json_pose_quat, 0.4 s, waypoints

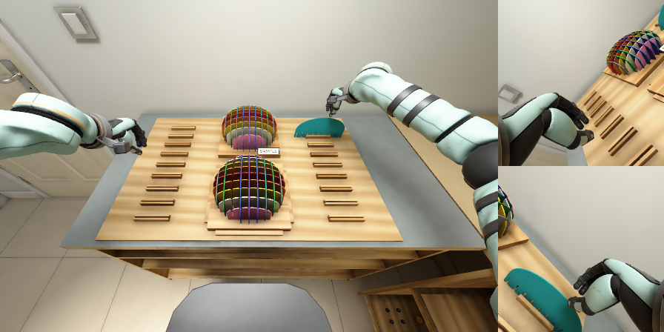R 697 -292 983, 12 0 -99, 99 0 12, 14, tips 12 26 105, 18 53 105, 3 53 105. L 463 280 1036, 12 0 -99, -99 0 -12, 11, tips 13 -28 104, 18 -51 105, 4 -51 105. Base. Head 0 45. Camera 136 1 1370, 62 0 -78, 0 -100 0
{"right": {"position": [0.697, -0.292, 0.983], "rotation": [0.043, 0.706, 0.705, 0.042], "gripper": 0.014, "thumb": [0.012, 0.026, 0.105], "index": [0.018, 0.053, 0.105], "middle": [0.003, 0.053, 0.105]}, "left": {"position": [0.463, 0.280, 1.036], "rotation": [0.043, -0.706, 0.706, -0.042], "gripper": 0.011, "thumb": [0.013, -0.028, 0.104], "index": [0.018, -0.051, 0.105], "middle": [0.004, -0.051, 0.105]}, "base": [0.000, 0.000, 0.000], "head": [0.001, 0.777]}

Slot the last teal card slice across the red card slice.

{"right": {"position": [0.697, -0.292, 0.947], "gripper": 0.016, "thumb": [0.013, 0.025, 0.105], "index": [0.018, 0.054, 0.105], "middle": [0.003, 0.054, 0.105]}, "left": {"position": [0.464, 0.280, 1.036], "middle": [0.003, -0.051, 0.105]}, "head": [-0.001, 0.776]}
